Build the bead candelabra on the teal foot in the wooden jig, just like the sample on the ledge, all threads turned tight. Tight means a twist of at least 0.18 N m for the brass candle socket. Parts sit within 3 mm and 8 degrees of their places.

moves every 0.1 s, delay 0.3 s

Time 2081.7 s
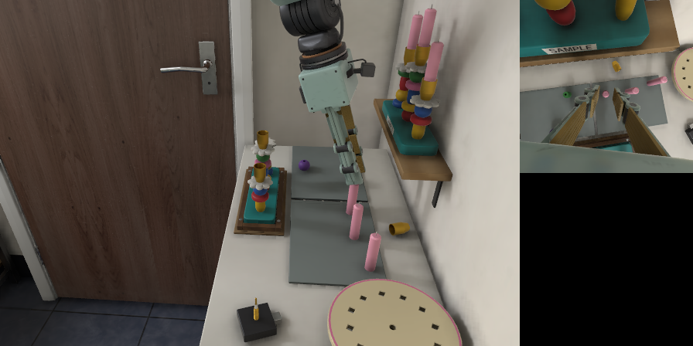C533 R549622436532594488467500406036e451460400

hold
hold
R500499500500500500478
hold
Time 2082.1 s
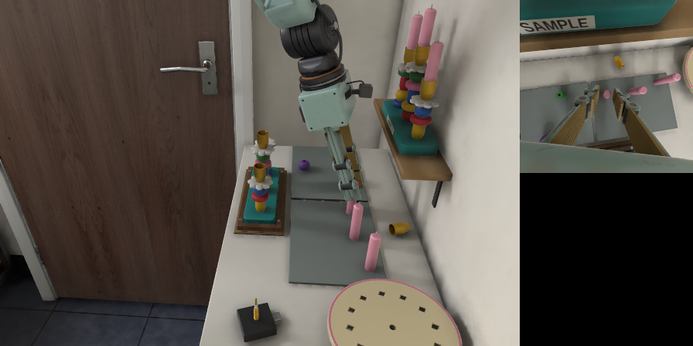C533 R550628436532594488467500406036e453464401

hold
hold
hold
hold
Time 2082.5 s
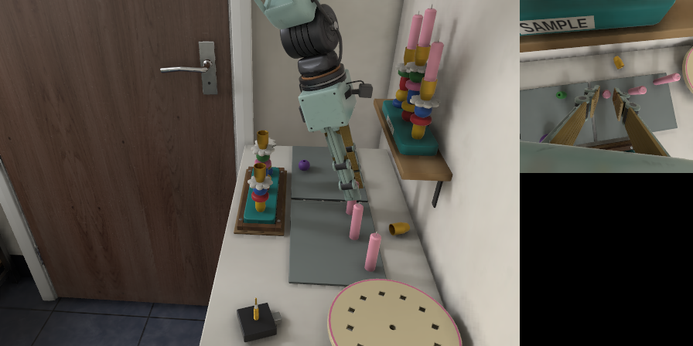C533 R550628436532594488467500406024e453464401

hold
R500500500500500500493
R500500500500500500504
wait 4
R500491500
R500484500
R499490500
R501504500
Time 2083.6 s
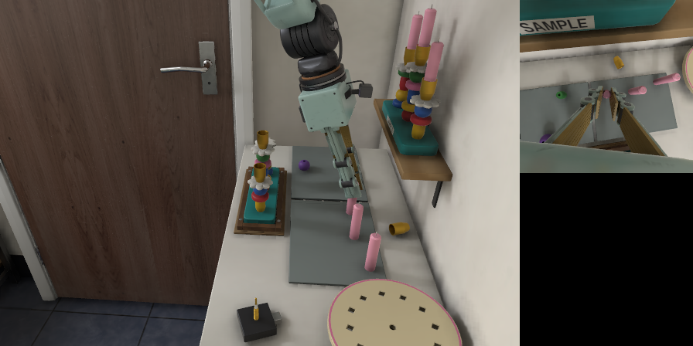C533 R550628436532594488467500406018e452463401

R501512500500500500500
R500510500
R500506500
hold
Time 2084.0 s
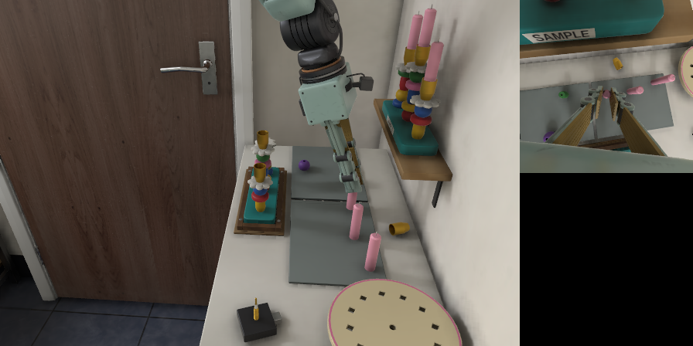C533 R550626436532594488467499406018e452463401

hold
hold
hold
R500500500500500500511
